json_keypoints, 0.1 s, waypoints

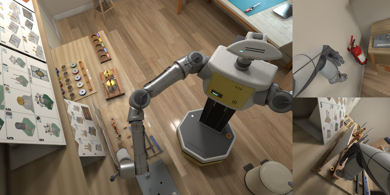R 718 -315 928, -3 2 -100, -48 -88 0, 12, tips 15 30 134, 17 70 135, 7 47 80, -11 43 71. L 426 362 1255, 0 0 -100, -96 -27 0, 35, tips 14 -25 134, 26 -77 136, 7 -77 135, -11 -43 71. Base. Camera 799 19 2061, -38 -36 -85, -57 81 -8
{"right": {"points": [722.3, -317.4, 1047.8, 725.9, -301.4, 927.9, 710.4, -329.4, 928.0], "thumb": [15.3, 30.4, 133.9], "index": [16.6, 70.1, 135.2], "middle": [6.9, 47.2, 80.4], "ring": [-10.8, 43.4, 71.5]}, "left": {"points": [425.7, 362.5, 1374.5, 399.4, 354.7, 1254.5, 452.8, 369.4, 1254.6], "thumb": [14.4, -25.1, 134.3], "index": [25.8, -76.8, 135.7], "middle": [7.3, -76.7, 135.2], "ring": [-10.7, -43.4, 71.2]}, "base": [0.0, 0.0, 0.000]}

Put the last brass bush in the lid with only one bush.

{"right": {"points": [725.5, -322.1, 1043.3, 730.1, -306.7, 923.3, 713.3, -333.7, 923.4], "thumb": [15.6, 30.2, 134.0], "index": [16.4, 70.5, 135.2], "middle": [6.8, 47.7, 79.7], "ring": [-10.6, 43.6, 70.6]}, "left": {"points": [425.7, 362.8, 1374.4, 399.5, 354.9, 1254.3, 452.7, 369.5, 1254.4], "thumb": [13.8, -25.1, 134.3], "index": [25.8, -75.9, 135.6], "ring": [-10.6, -43.4, 71.3]}}
